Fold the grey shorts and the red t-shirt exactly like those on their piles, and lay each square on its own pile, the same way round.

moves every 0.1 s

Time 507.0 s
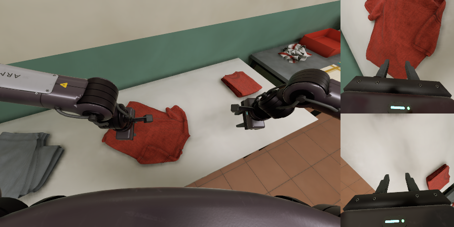C554 R579620328500594535500465594045e633545256 L464620317500594535500535406045e400520285 E500554

B509540443
B508536448
B507531454
B506527461
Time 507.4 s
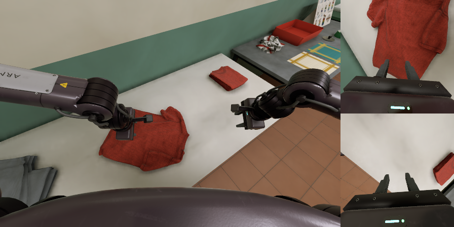C554 R579620328500594535500465594045e633545255 L464620317500594535500535406045e400520286 E500554

B505523468
B503517475
B502512482
B501507490
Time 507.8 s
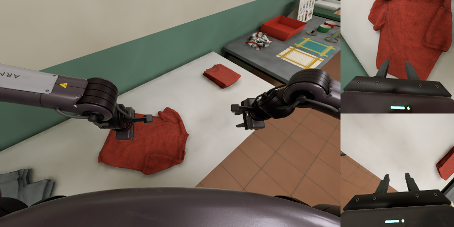C554 R579620328500594535500465594045e632545253 L464620317500594535500535406045e400520287 E500554

hold
hold
R487502503499501500500 L494502506499501500500e491510496
R471504507498501500500 L486504514498501500500e483518492
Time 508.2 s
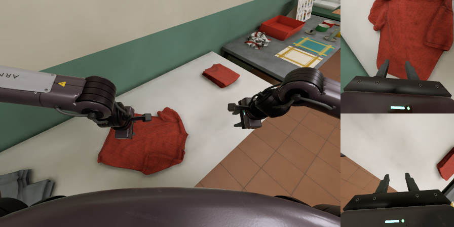C554 R574621329500594534501466594045e630545256 L461621320500594534499534406045e397521287 E500554

R460505510497501500500 L479506520497501500500e482516490
R456506512497502500500 L477508522497502500500
R453507512497502500500 L477508524497502500500
R451508512496502500500e462493553 L477508524497502500500e490516494
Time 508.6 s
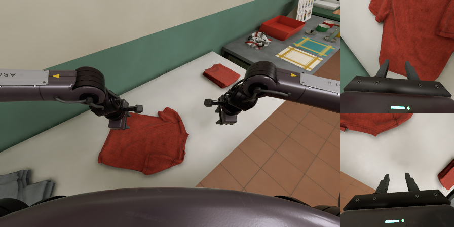C555 R555624334500596529503471596045e621544277 L453624330501596529497529404045e391527282 E500554

R450508513496502500500e455487551 L476509525497502500500e492516496
R449508516496502500500e449485546 L475511525496502500500
R450510517496502500500e449492539 L477510526496502501500
R453510517496502500500e450501532 L478510525496502501497e504509508
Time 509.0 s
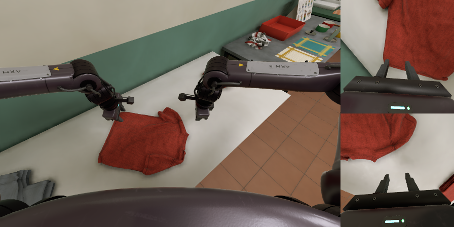C555 R534629342502597523507477597045e600539297 L443629341501597522493522403045e390532281 E500554

R456511517495503501500e452506526 L481511523496503500500
R459511519495503501500 L482512521495503500500
R466511520496502501500 L485511519495503501500
R471511520496502501500 L488511517496502501500
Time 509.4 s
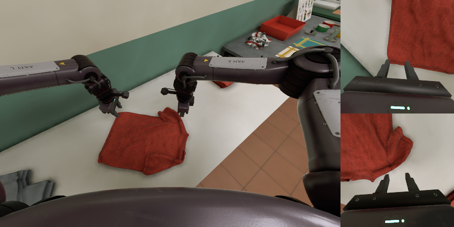C555 R517634351502599515511485598045e580542306 L435635351502599515489515402042e393535285 E500554

R476511520495501501500 L491511514496501501500
R479511520496500501500 L492511512495500501500
R482511520496500500500 L492511511495500501500
R484511518496500500500 L493511510495500501500
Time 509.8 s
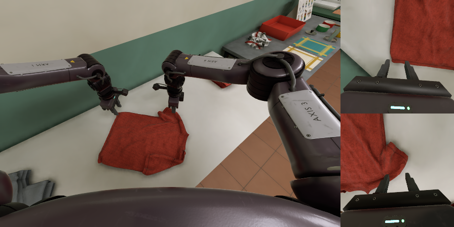C555 R507639360502600508511492599045e563546309 L431640356501600507488507401042e398537291 E500554

R486510515497500501500 L495510509495500501500
R489509514497500501500 L497509507496500501500
R492508512497500501500 L498508505496500501500
R493508509497501500500 L498508504496500500500e514514511
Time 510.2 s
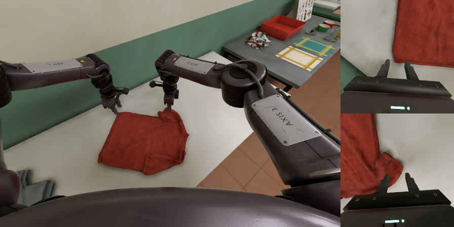C555 R502644366500600502512498599045e547551308 L429645360500600500488500401042e405540297 E500554

R496509506497501500500 L500507502497500500500
R495505505e460514485 L501505501498500501500
R498499503e476507490 L501501500499500501500
Re490503496
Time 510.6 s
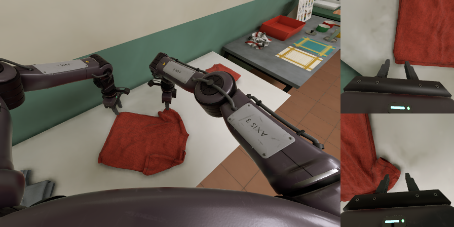C555 R500646369501600500512500599045e533556304 L429647361499600497488497401042e409543299 E500554

L502499498
hold
hold
hold
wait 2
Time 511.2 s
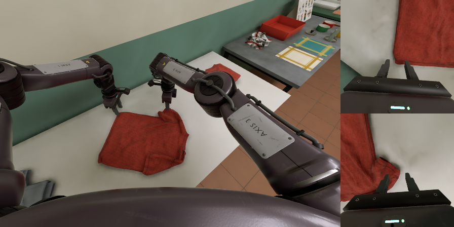C555 R500646369501600500512500599045e532556304 L429647361499600497488497401042e409543299 E500554

R502499496
L502498499
hold
hold
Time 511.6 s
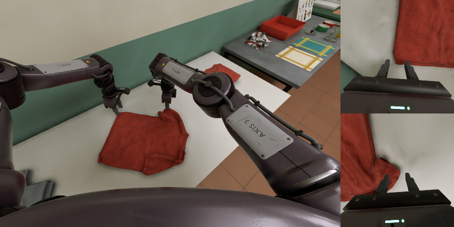C555 R500646369501600500512500599045e532556303 L430647361499600497488497401042e409543299 E500554

R504502495 L501503498
R504506494501500501500 L501506498
R505510493 L502509498
R506512494501499500500 L502510499
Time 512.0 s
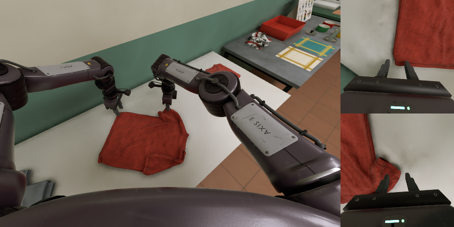C555 R501649369500600501512500599045e536556305 L430650361499600497488497401042e409545300 E500554

R504513494501499500500 L502511498
R504511494 L501511498
R504510494 L501509498500500499500
R504508494501500500500 L502507498
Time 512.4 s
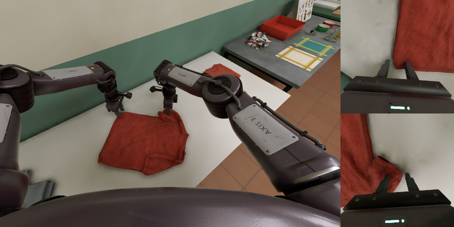C555 R502654367500600501511499599045e537559305 L430655360500600497488497401042e410548300 E500554

R503504496
L501501498
hold
hold
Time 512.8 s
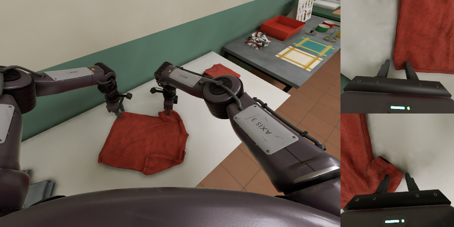C555 R502655367500600502512498599045e538559306 L430656361500600497488497401042e410549301 E500554

R502500497500500500483 L501501499500500501487
hold
L501501499500500500500
hold
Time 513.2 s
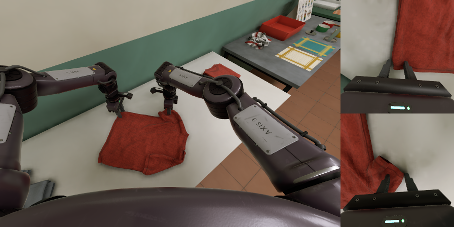C555 R502655367500600502512498599034e538559306 L430655361500600496488496401029e411549301 E500554

hold
L500501498500500500497
hold
hold
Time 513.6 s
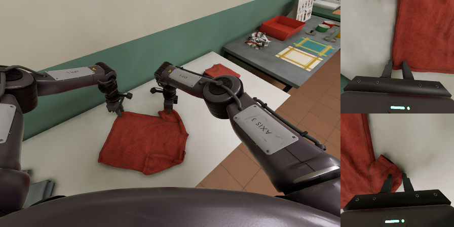C555 R502655367500600502512498599028e538559306 L430655361500600496488496401026e411549301 E500554

R502500497500500500490 L500501499501500500490
R502500497500500500490
R502500498501500500490 L500502499500500500497
hold
